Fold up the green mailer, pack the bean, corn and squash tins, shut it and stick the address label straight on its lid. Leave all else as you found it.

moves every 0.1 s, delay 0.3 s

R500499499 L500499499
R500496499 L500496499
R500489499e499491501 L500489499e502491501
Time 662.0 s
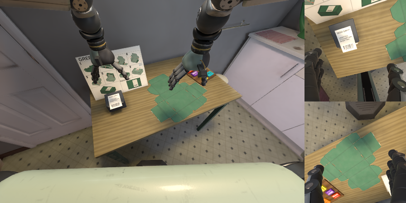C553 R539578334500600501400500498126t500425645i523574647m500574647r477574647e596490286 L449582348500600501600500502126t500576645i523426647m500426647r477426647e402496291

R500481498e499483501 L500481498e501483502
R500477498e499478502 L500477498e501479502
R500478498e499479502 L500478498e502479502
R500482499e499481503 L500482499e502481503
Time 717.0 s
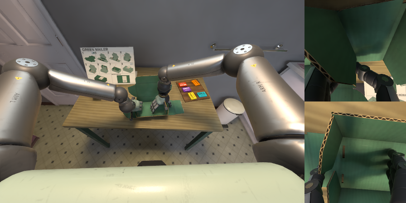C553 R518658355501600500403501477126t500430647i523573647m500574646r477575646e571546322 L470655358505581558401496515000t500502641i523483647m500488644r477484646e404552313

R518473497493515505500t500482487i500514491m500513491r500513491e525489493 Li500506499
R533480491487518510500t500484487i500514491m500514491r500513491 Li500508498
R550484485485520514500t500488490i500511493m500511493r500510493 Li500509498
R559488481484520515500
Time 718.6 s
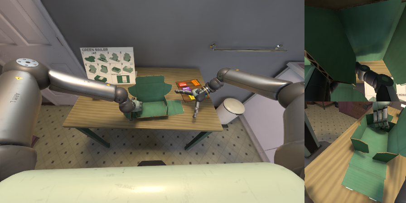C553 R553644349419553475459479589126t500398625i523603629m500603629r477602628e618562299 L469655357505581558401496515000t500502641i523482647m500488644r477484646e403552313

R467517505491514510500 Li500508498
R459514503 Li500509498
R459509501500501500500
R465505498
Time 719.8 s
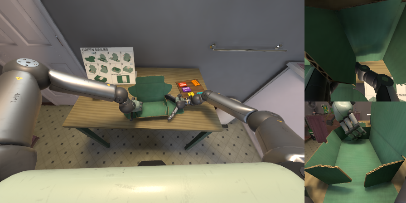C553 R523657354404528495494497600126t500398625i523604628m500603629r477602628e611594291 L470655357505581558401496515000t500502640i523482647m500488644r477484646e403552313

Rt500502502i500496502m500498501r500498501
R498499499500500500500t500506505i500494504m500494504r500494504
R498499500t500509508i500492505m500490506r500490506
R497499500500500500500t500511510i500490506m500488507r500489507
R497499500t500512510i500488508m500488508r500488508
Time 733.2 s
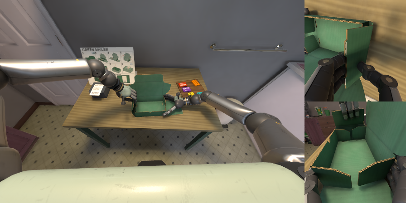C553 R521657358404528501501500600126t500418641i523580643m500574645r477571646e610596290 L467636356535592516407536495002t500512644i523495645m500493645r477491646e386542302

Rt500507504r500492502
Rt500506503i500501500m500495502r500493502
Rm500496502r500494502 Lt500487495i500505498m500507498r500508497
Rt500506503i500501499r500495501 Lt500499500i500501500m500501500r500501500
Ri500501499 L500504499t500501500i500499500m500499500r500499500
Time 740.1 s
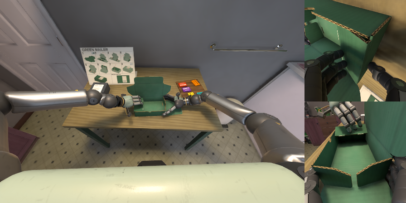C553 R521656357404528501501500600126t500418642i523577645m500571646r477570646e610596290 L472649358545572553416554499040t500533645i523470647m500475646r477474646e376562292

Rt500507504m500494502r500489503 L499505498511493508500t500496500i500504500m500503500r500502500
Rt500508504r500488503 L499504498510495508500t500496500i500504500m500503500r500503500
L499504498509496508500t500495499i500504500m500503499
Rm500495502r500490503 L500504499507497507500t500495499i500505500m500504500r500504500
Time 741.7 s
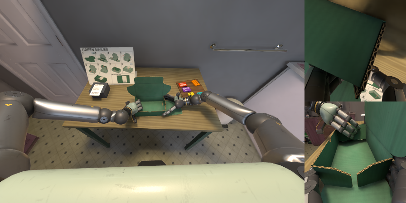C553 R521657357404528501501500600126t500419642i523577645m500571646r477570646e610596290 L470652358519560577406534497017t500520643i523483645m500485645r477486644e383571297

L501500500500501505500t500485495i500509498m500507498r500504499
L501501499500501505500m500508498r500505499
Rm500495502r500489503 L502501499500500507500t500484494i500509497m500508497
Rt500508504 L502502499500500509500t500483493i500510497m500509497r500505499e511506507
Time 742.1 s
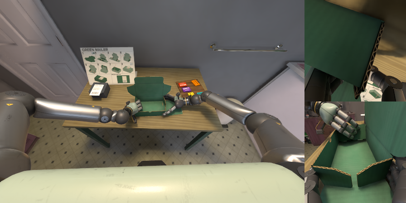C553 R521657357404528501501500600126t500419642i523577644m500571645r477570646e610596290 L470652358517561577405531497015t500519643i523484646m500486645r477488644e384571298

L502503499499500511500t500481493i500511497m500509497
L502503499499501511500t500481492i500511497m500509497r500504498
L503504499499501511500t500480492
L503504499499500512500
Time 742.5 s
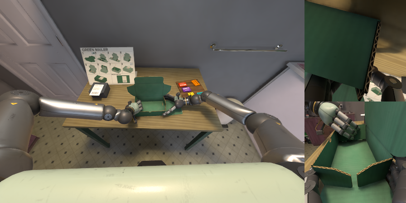C553 R521656357404528501501500600126t500419642i523578644m500571646r477570646e610596290 L471652358510563577402520497013t500519644i523485645m500488645r477490644e387572300

L503504499499500512500t500478491i500511497m500509497r500504499
L504504499499501511500
L503504499499501508500t500477489i500511496m500509496r500504499
hold
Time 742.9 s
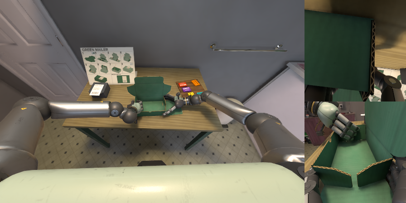C553 R521656358404528501501500600126t500419642i523578644m500572646r477570646e610596290 L470653358498564577400502496009t500517644i523487645m500490644r477493643e392584299

Lt500476488i500511496m500509496
L503504498501501501500
hold
hold
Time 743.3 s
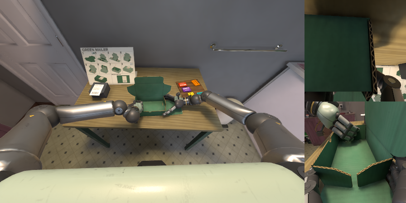C553 R521656358404528501501500600126t500419642i523578644m500572646r477570646e610596290 L470653358494565576400496496008t500517644i523488645m500491644r477494643e393590297

hold
hold
hold
hold
hold
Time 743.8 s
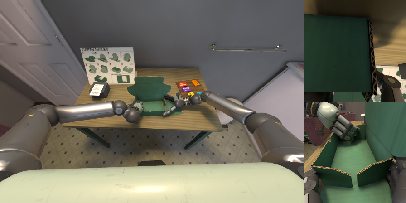C553 R521656358404528501501500600126t500419642i523578644m500572646r477570646e610596290 L470653358494565576400496496007t500517644i523488645m500491644r477494643e393589297

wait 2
Lt500480491i500509497m500508497
Lt500491497i500504499m500503499r500501500
Lt500501500i500500501m500499500r500499500
Li500499500
Li500499500m500499500r500499500
Lt500499500i500498500m500499500r500498500
Lt500501499i500497500m500497500r500497500
Lt500502499i500496500m500496500r500496500
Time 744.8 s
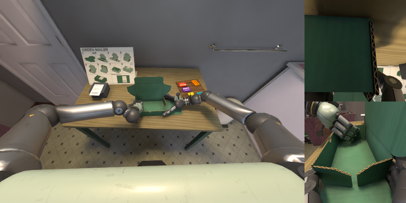C553 R521656358404528501501500600126t500419642i523578644m500571646r477570646e610596290 L471653358495565576400496496012t500520644i523487645m500490644r477494643e393589297

Li500496500
Li500496500
Lt500501500
hold
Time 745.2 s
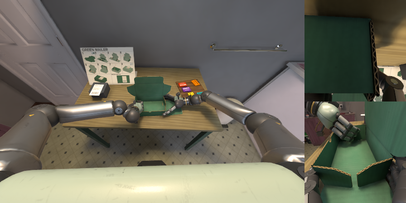C553 R521656357404528501501500600126t500419642i523578644m500571646r477570646e610596290 L471653358495565576400496497017t500522643i523484645m500487644r477490643e393589297

Lt500500501
Li500499501
Lt500499500
Lt500498500i500500501
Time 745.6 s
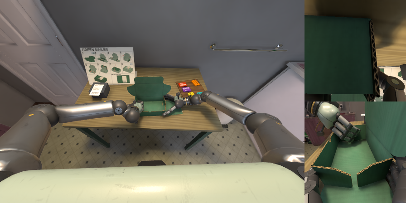C553 R521656357404528501501500600126t500419642i523578644m500571646r477570646e610596290 L471653358496565576400496497018t500522644i523482645m500486644r477489643e393589297

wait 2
Lt500498500
Li500501500
hold
L501503498502500500500t500498499
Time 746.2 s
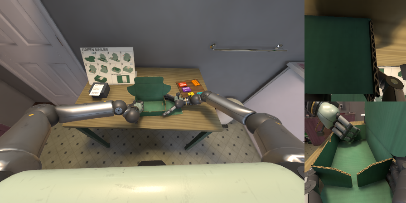C553 R521656357404528501501500600126t500419642i523578644m500571646r477570646e610596290 L471653358495565576400496497017t500521644i523482646m500486644r477489643e393589297

hold
L501503498
Lt500498499
hold
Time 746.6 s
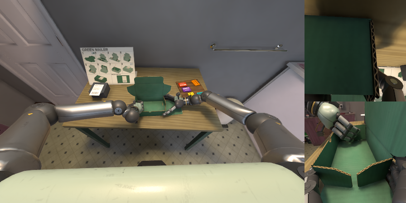C553 R521656357404528501501500600126t500419642i523578644m500571646r477570646e610596290 L471653358496565576400498497017t500521644i523483645m500486644r477489643e393588297

hold
L501503497501500501500t500502501i500497501m500497502r500495503
L501503497502500500500t500503501m500500502r500498503
L501503498502500499500m500500502
L501503498502500499500m500502501r500502501
L500502498502499496500m500504501r500503501
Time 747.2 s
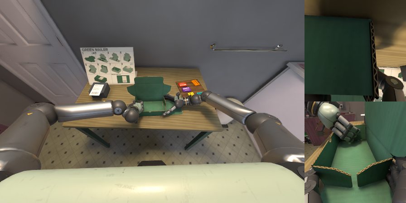C553 R521656357404528501501500600126t500419642i523578644m500571646r477570646e610596290 L471654358497565576400499497019t500522644i523481646m500485645r477486645e392586298

L500501498502499493500m500504500r500504500
L499499498502500490500m500499500r500504500
L498498498502500489500m500499500r500505500e495467509
L497497499502500488500r500505500
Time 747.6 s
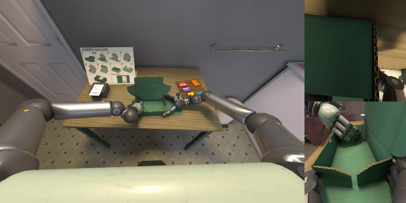C553 R521656357404528501501500600126t500419642i523578644m500571646r477570646e610596290 L471654358501565576400505497019t500523644i523480646m500486647r477488647e391583299

L498497500502500488500t500496499i500502500m500504499r500502499
L498498500501500492500t500485495i500507498m500509497r500507496
Lt500475490i500512496m500514494r500513493
L501499499500500503500t500473488i500513495m500514494r500516492
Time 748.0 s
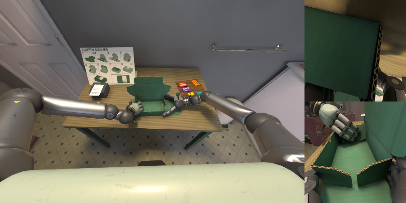C553 R520657357404527501501500600126t500419642i523578644m500571646r477570646e610596290 L471654357512563577402522497021t500525645i523480646m500485647r477491648e388571301

L502500499500500508500t500475489i500510497m500513495r500518492
L503500499500500511500m500513495r500519491
L503501499500500511500i500506498
L503501499500500511500r500516492
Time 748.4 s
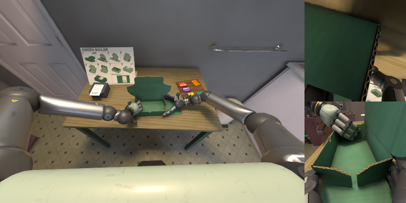C553 R521657357404528501501500600126t500418642i523578644m500571646r477570646e610596290 L470654358512563577403522497011t500519643i523489644m500490646r477491647e388569301

L502501499500499510500
L502501499500499507500
hold
Li500507497m500510496r500513494
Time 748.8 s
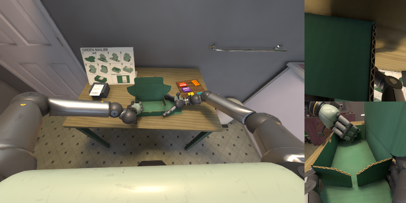C553 R521657357404528501501500600126t500418642i523578644m500571646r477570646e610596290 L471654358502565576400506497009t500519643i523489644m500492645r477494645e391576301

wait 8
Lt500482493i500505498m500507497r500510496
Lt500494498i500502499m500503499r500503499
Lt500501500i500499500m500499500r500499500
hold
Li500499500m500499500r500499500
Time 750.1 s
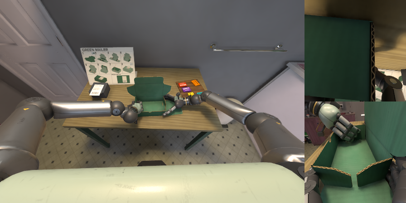C553 R521657357404528501501500600126t500418642i523578644m500571646r477570646e610596290 L471654358500566575400504497009t500519643i523489644m500492645r477495645e391582300

Lt500500499i500499500m500499500r500499500
Lt500502500i500497500m500497500r500497500
Li500497500m500497500
Lt500502500i500497500m500497500
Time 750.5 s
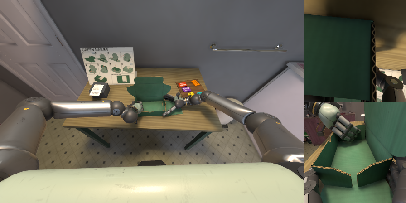C553 R521657357404528501501500600126t500418642i523578644m500571646r477570646e610596290 L471654358500566576400503497013t500521644i523487644m500490646r477493646e392581300

L501501498i500497500m500499500
hold
Lt500499500
Lt500498500
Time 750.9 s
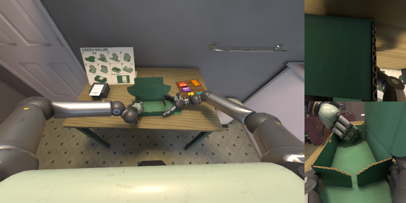C553 R521657357404528501501500600126t500418642i523578644m500571646r477570646e610596290 L471654358500565576400503497018t500523644i523485644m500487646r477491646e392581300

Lt500497500
Lt500497500i500500501
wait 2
Lt500497499i500501500
hold
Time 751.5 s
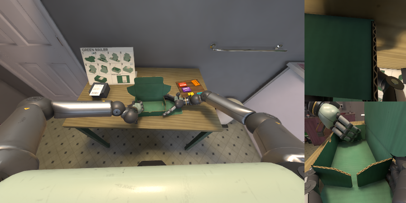C553 R521657357404528501501500600126t500418642i523578644m500571646r477570646e610596290 L471654358500565576400503497017t500522644i523483644m500487646r477490646e392581300

L501502498501500503500
L501501498501500504500t500497499
L501501498501499504500t500497499
L501502498501499504500t500496499i500501500
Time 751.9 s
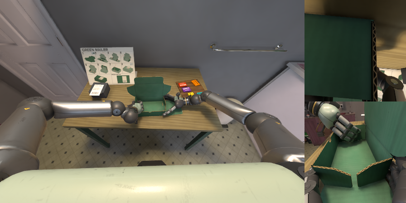C553 R521657357404528501501500600126t500418642i523578644m500571646r477570646e610596290 L471654358500565576400503497016t500521644i523484644m500487646r477490646e392581300

hold
hold
Lt500501501i500496502m500500501r500500501
L502502498502499501500t500503501i500495502m500503501r500503501
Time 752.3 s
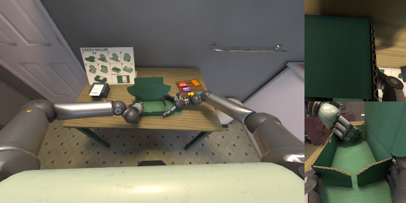C553 R521657357404528501501500600126t500418642i523578644m500571646r477570646e610596290 L471654358497565576400499497016t500521644i523484644m500487646r477490646e393585299

Rm500496501 L501502498502499500500
L501501498502500499500m500502500r500505500e504488509
L501501498502500496500t500496499i500501500m500502499r500502499e502481510
L500500498502499493500t500485495i500507498m500508497r500507497
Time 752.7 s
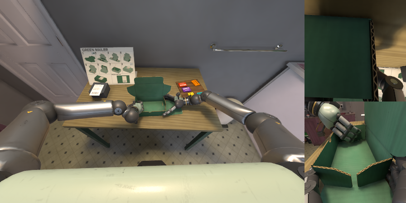C553 R521657357404528501501500600126t500418642i523578644m500571646r477570646e610596290 L471654358497565576400499497017t500522644i523481646m500487647r477491647e393585299

L499499498502499490500t500475489i500513496m500512494r500511494
L499498498501499488500t500473488i500513496m500514494r500513493
L499497498501500487500t500474488i500508498m500514494r500515492e495476503
L500497499501500488500i500504499r500517491
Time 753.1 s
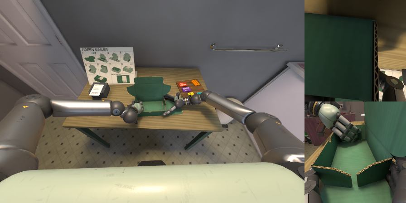C553 R521656357404528500500500600126t500418642i523578644m500571646r477570646e610596290 L471654358502565576400506497015t500522644i523482646m500489646r477493646e391578301

L500496499501500491500m500514494r500519491
L501497499r500520490
L502498499500499502500i500502499r500521489
L503499499500499507500
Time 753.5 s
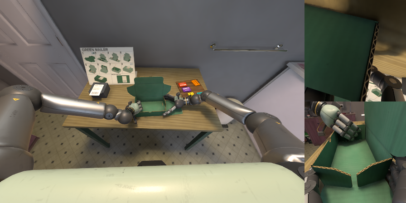C553 R521656357404528500500500600126t500418642i523578644m500571646r477570646e610596290 L470654358512563577403522497010t500518643i523489644m500490646r477491647e389568302

L503500499500500510500
L503501499500500510500
L503501499500499510500
L503500499500499510500t500477489r500518491e512526499
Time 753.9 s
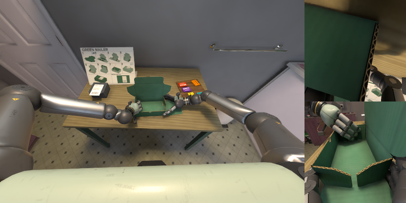C553 R521656357404528500500500600126t500418642i523578644m500571646r477570646e610596290 L470654358510563577402519497009t500518643i523489644m500490646r477491647e389569302

L502500498500499506500
Li500504499r500516492
L502500499501499501500
hold
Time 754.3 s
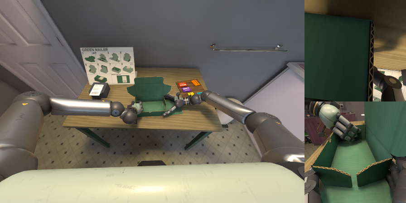C553 R521656357404528500500500600126t500418642i523578644m500571646r477570646e610596290 L471654358500565576400503498009t500518643i523488644m500491646r477494646e393579302

hold
hold
hold
hold
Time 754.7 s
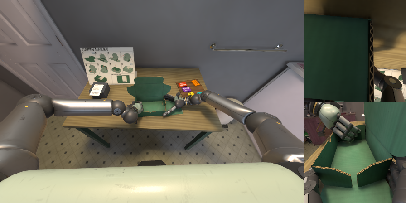C553 R521657357404528500500500600126t500418642i523578644m500571646r477570646e610596290 L471654358500565576400503498008t500518643i523488644m500491646r477495646e393579301

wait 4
L502500498501499503500
L502501498501499505500
L503501498501499505500
L503501497502498506500
L503502497502498506500
L503502496502499506500
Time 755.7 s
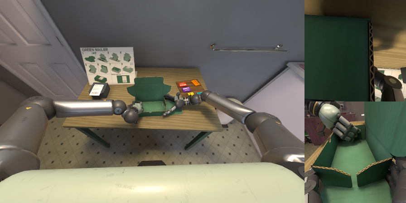C553 R521656357404528500500500600126t500418642i523578644m500571646r477570646e610596290 L471654358497566575400499497008t500518643i523488644m500492646r477495645e394584300

L503502496502499505500
Lr500513493
hold
L503502497
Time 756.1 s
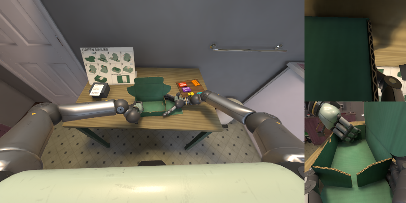C553 R521656357404528500500499600126t500418642i523578644m500571646r477570646e610596290 L471654358494566575400494497008t500518643i523488645m500492645r477496645e395589298

Rt500506503m500498501r500492502
R498500499t500502501m500499500r500497501
R499500499t500499500m500501500r500501500
R501500500i500501499
R504500500t500500499i500502499m500501500r500501500
R510499500t500500499m500501500r500501500
R516498500t500498498i500504498m500503500r500503500
